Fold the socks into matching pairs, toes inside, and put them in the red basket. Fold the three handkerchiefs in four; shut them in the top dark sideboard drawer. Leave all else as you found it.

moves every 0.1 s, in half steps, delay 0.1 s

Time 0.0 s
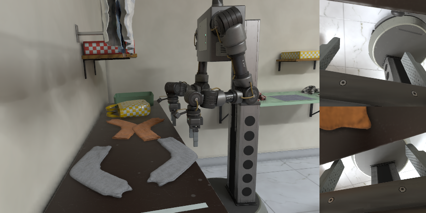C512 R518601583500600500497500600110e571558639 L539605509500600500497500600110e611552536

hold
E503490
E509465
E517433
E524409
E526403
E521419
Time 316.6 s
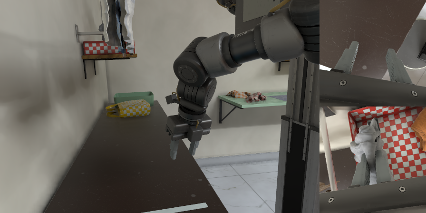C512 R439454561447585492486501599011e539389576 L515572398486593534592500538050e563493329

hold
hold
hold
hold
hold
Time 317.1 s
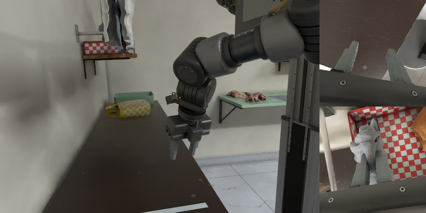C512 R439454561447585493487500599011e539388575 L515572398486593534592500538050e563493329

hold
hold
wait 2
R498504505
R494510512501500497500
R493520519500500496500
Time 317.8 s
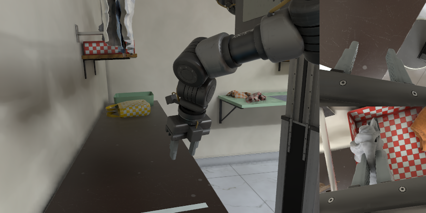C512 R439454562448585493487500599011e538389575 L515572398486593534592500538050e563493329

R493526521500500496500
R492534520502502495500
R493536517502502495500
R494536512502500495500
R495538509500500496500
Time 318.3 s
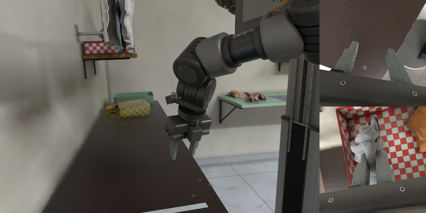C512 R437462566452587494487500599011e534393574 L515572398486593534592500538050e563493329

R496538511499500494500
R497538512501500493500
R496536515502500495500
R494534516502502495500
R494534520500502496500
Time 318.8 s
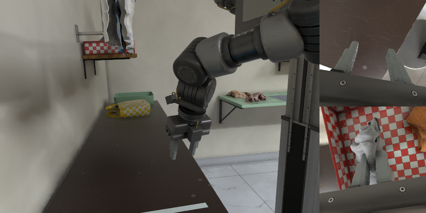C512 R436470569456590494487500599011e530396574 L515572398486593534592500538050e563493329

R494532520500500496500
R494526520500500496500
R496518515
R497508508
hold
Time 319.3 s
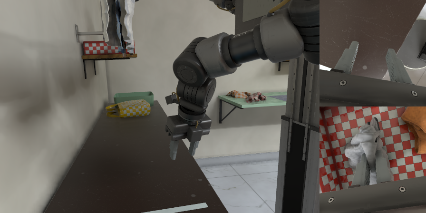C512 R435478574460591494487500599011e527401573 L515572398486593534592500538050e563493329

hold
hold
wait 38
R502502504
R500504509499500498500
R501508515
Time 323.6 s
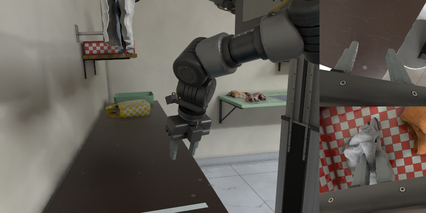C512 R435478575460591494487501599011e526402573 L515572398486593534592500538050e563493329

R501512520496498497500
R500514522496498497500
R500516522496500497500
R500516518496500497500
R501518515496500495500
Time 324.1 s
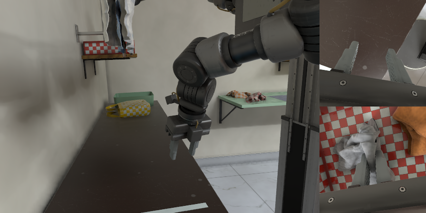C512 R434482579462592491486504599011e525405574 L515572398486593534592500538050e563493329

R501518515497498495500
R501520515
R502518513498500496500
R500512509
R500506504
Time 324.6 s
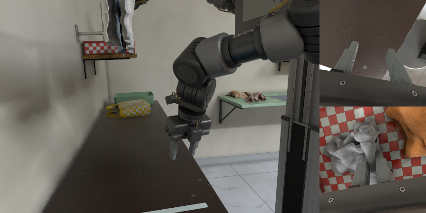C512 R434486583465593489485506599011e522409573 L515572398486593534592500538050e563493329

R501502502500500500500
hold
hold
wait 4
R500500500500500500539
hold
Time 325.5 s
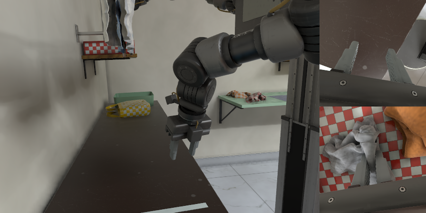C512 R435486583465593489485506599011e522410573 L515572398486593534592500538050e563493329

hold
hold
hold
hold
hold
hold
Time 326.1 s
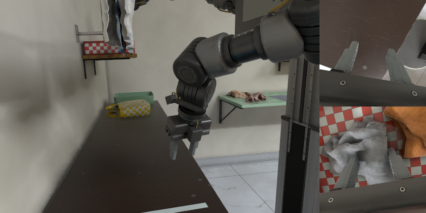C512 R434486583465593489485506599050e522410573 L515572398486593534592500538050e563493329

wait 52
R502490499
R504478500501500502500
R509462500502500504500
R512454501501502506500
R514448502502502508500
R515448504503502512500
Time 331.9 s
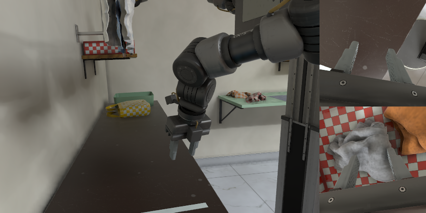C512 R436480583463592489485505599050e526405574 L515572398486593534592500538050e563493329

R515448504502502513500
R518450505502502513500
R519450507502502514500
R520452508502502514500
R519460507501500511500
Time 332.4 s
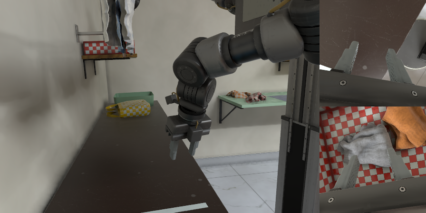C512 R440467584453588492486502599050e536398581 L515572398486593534592500538050e563493329

R513472505502500508500
R508484503
hold
hold
hold
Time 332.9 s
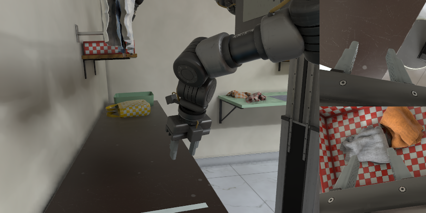C512 R443461585447585493487500599050e543396585 L515572398486593534592500538050e563493329

hold
R518496500499500503492
R540490501
R568486503498500505500
R588486504499500507500
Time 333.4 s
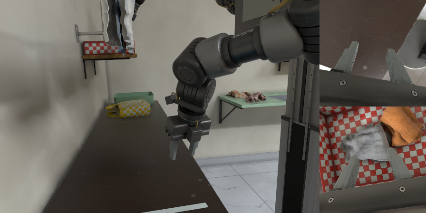C512 R447460585446584493487500599043e551396590 L515572398486593534592500538050e563493329

R597492504499500507492
R597496502499500507500
R589504501498498505496
R586508499498496505500e574590558
R578512500499494503500
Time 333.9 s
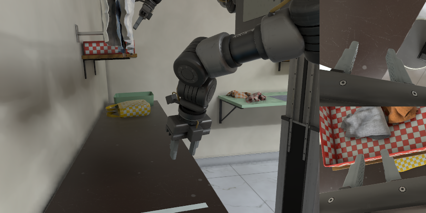C512 R470459586441580492486500599030e574409606 L515572398486593534592500538050e563493329

R564516500499496503500e543586535
R555518500501496502500e543550519
R552518497501496502500e554514510
R559522498501496502500e572486503
R570532498499494503500
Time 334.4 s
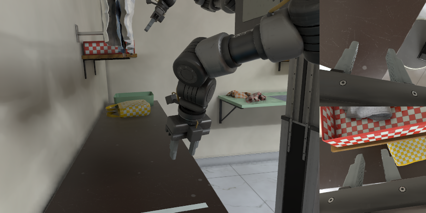C512 R485463586439578489482500598030e587420611 L515572398486593534592500538050e563493329

R573544494497492504500
R561552488497490504500
R544558486498486501500
R531568481500484500500
R526578476500482500500
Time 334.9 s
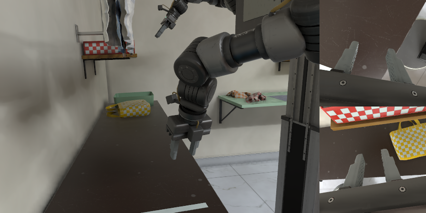C512 R499473584437576484475500597030e602418610 L515572398486593534592500538050e563493329

R525586473500482500500
R526594470499480498500
R521602470500482500500
R517602470500482500500
R508584476500486500500
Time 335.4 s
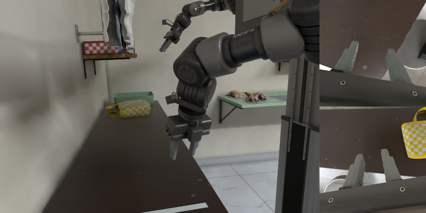C512 R505498576441576473459500591030e602424611 L515572398486593534592500538050e563493329

R506556484
R503526492500496500500
R503506496
hold
hold
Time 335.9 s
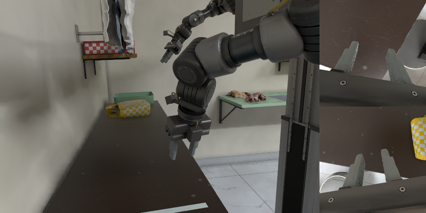C512 R506507573443576470454500589030e599426612 L515572398486593534592500538050e563493329

E501500
E515503
E544507
E578513
E605518
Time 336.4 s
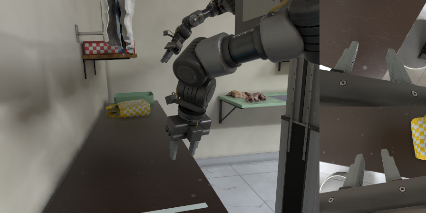C512 R506508574443576470454500589030e599426612 L515572398486593534592500538050e563493329

E617521
E611520
E586515
E552509
hold
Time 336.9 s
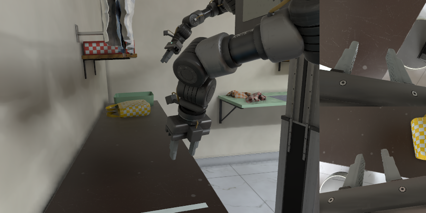C512 R506507573443576470454500589030e599426612 L515572398486593534592500538050e563493329

hold
hold
hold
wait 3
R498502493502498500500
R492506482502490500500
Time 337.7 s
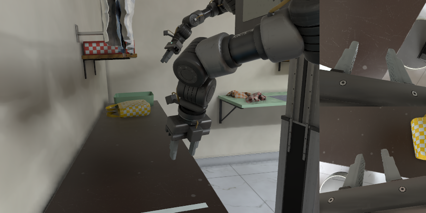C512 R506507573443576470454500589030e599426612 L515572398486593534592500538050e563493329

R485510463503482505500
R477514445504474507500e456518503
R474520425505466512500e444522502
R474528407505458514500e432532501
R475532386504452517500e426544500
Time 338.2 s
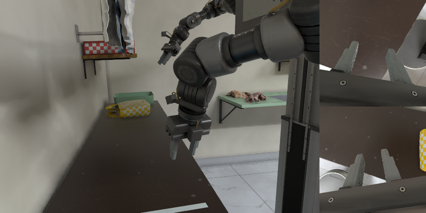C512 R501511561445574461437494577030e587431613 L515572398486593534592500538050e563493329

R479534371501448521500e419560494
R487538354496446526500
R497536342492446531500
R508532337489450534500e434604477
R518526333484454537500e448622470
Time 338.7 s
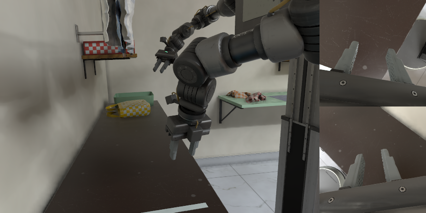C512 R498520526454562437412478543030e568451610 L515572398486593534592500538050e563493329

R524520339479462540500e466636463
R529510346477470544500e485646453
R531500361477482544500e507648446
R530492382477492544500e532646440
R525490403477504542500e554640435
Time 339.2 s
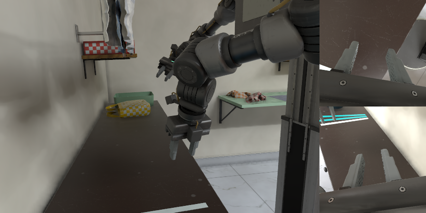C512 R504523488456533417416453525030e566486598 L515572398486593534592500538050e563493329

R519488426480514538500e574630430
R512492452485522533500e589618426
R506496475493530529500e601602427
R503504495498534524500e607584426
R503512511501538519500e611568427
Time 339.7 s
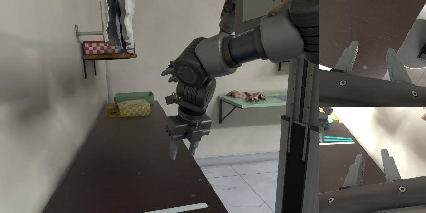C512 R507521475437508423438435544030e587514580 L515572398486593534592500538050e563493329

R504518524507536514500e606550432
R506524533510536509500e601538437
R505526536511532505500e591526443
R508526535510528501500e579518448
R509522531510522501500e562510458
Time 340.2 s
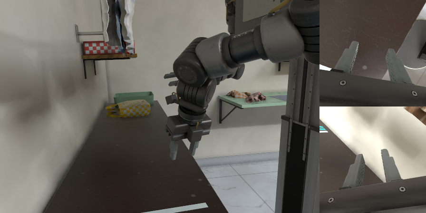C512 R508527481417506444459426554030e610522565 L515572398486593534592500538050e563493329

R508518525508518500500e545506468
R504512516506512500500e528502480
Re513502489
R500502502
hold
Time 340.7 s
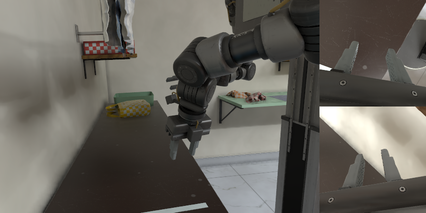C512 R510530486412509454465423554030e617523561 L515572398486593534592500538050e563493329

hold
R499496496501502502500 L500494500496500507493
R498494491502504507500 L500488500492500515500
R496492484503506511500 L500482500488498524500
R495492480507508514500 L499476498484498529493
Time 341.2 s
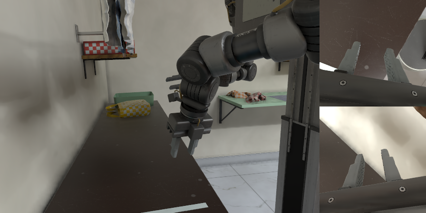C512 R509529484410506456469421553030e618525557 L515570398478593530592510538043e565493328

R493490480509508515500 L499472498481498532500e515500489
R491490479509510515500 L496470499481498532493
R491490479506510516500 L496470499481498534500
R491490479506510516500 L496468499481498534500
R493490478506508516500 L496468499481498534500
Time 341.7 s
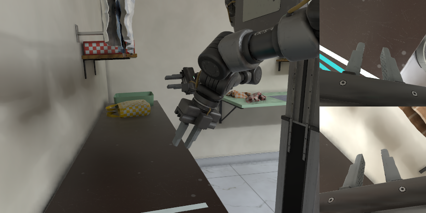C512 R507527479407496464484415550030e619529545 L514563398451586515584541536030e569495325

R495490478506508516500 L494468500481498534500e529514493
R494492482507508514500 L496472501484498529500e521506491
R495492486505506512500 L497478497488498522500e508498494
R495494488504504509500 L497484497490498516500
R496496491502504507500 L497488495e501506504
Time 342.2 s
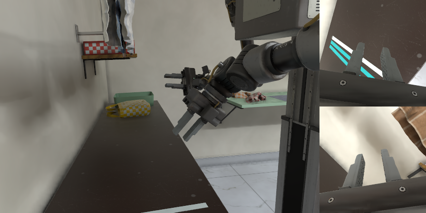C512 R506525475406488468496412547030e619531538 L513557398435576504573561531030e573496324

Le529530507
Le555548510
Le573564521
Le578566526
Le567556529
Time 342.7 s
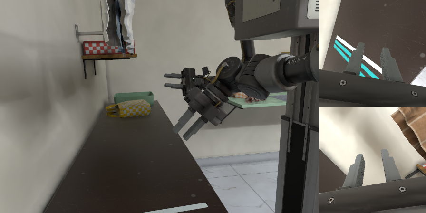C512 R505524474406486470498411546030e619531536 L513556397433574503571564530030e585507327

L496500499500500502500e565554535
Le566554541
Le564552549
Le564552556
L500498500e562550563
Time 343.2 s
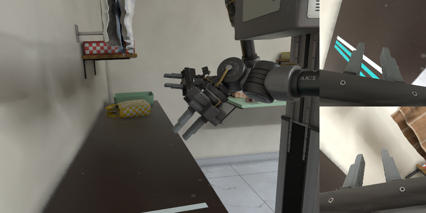C512 R505525474406486470498411546030e619531536 L513556397432574503571564529030e598517335

Le561548569
Le558546579
Le556542587
Le554538596
Le548532603
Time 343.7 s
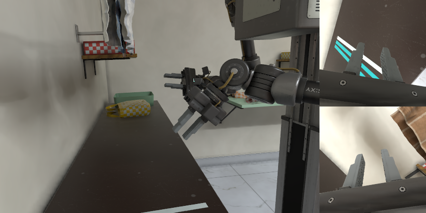C512 R505524474406486470498411546030e619531536 L513556398432574503571564530030e616531359

Le542528610
R499498496503502503500 L496494499496500507500e533518591
R497494489506504510500 L494480499489498520500e523508555
R494490482507508514500 L495470495484498531500e521502530
R493490478506508516500 L496468493481496534500e525502525
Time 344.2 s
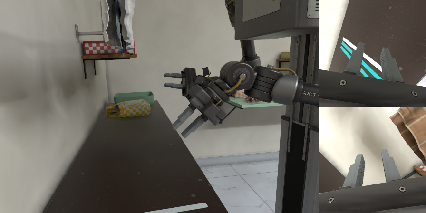C512 R505524473406483471503410544030e619531535 L512554398426568500565571527030e623535376

R492488475506510516500 L495466495479496534500
R493490478506510516500 L495462497479496534500
R493490480507510514500 L496462499483498535500
R495490480509508515500 L496464499487498536500
R493490478508508517500 L494464499491500537500
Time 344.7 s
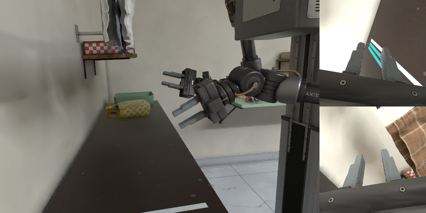C512 R503521467407472478518409538030e616533526 L511545397410543489541590515030e630535381

R493490478508508517500 L494462499492500539500
R493490478506508516500 L494462499492500539500
R495490478506508516500 L494462499492500539500
R495490478507510514500 L494462499493500537500e508498500
R493490478507510514500 L494460500493500537500
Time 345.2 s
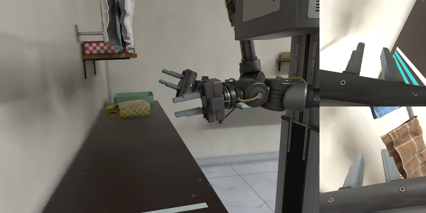C512 R502519462410460482533411530030e612535519 L510536396401511487509599508030e634534377

R493490478506510516500 L492460498493500537500
R495490478508508517500 L492462498490500539500
R495490478508508517500 L492462498490500539500
R495490478509508515500 L492462498492500539500
R495490478506510516500 L492462498493500537500
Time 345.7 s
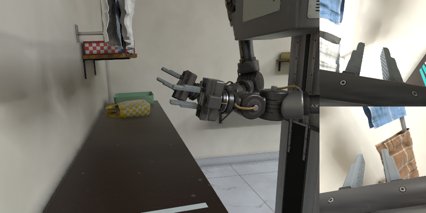C512 R501516456415449486547415521030e607535511 L508526396403478487477597501030e632534377

R495490478506510516500 L494462499492498539500
R493488478506508516500 L494462499492498539500
R493490478509508515500 L492462498492500539500
R495490480507508514500 L492466498494500533500
R498494485505506512500 L494474499493500527500
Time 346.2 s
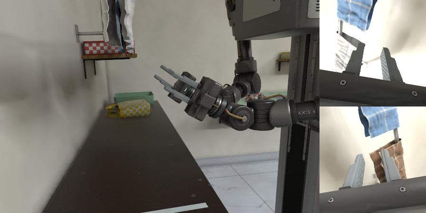C512 R499514450422438489561421511030e599535504 L506516395418444489445583495030e622536379

R499494489502504507500 L498482500496500517500
hold
hold
hold
hold
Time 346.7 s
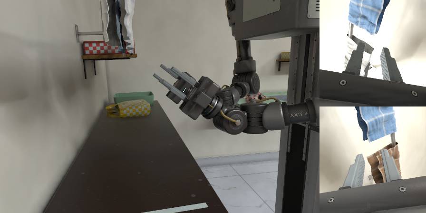C512 R499513449424436490563423509030e598535502 L506514395422438490438578493030e619536379

hold
hold
R490494499500500502500 L490492498
R480484497501500504500 L478484497500500502500
R464474495501500504500 L464474495499500504500
R452468494499500504500 L454468494500500506500
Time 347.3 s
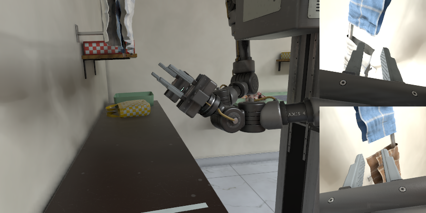C512 R496511448425435490565424509030e596535501 L503512395423437490438578493030e618536379

R446464493499500506500e440496491 L450462495500500506500
R448462493499500506500e438494492 L450462495499500506500
R448462493500500506500e437492494 L450462495499500506500
R452464494500500506500e440490493 L452462494499500506500
R458470494e448492493 L460468496499500506500
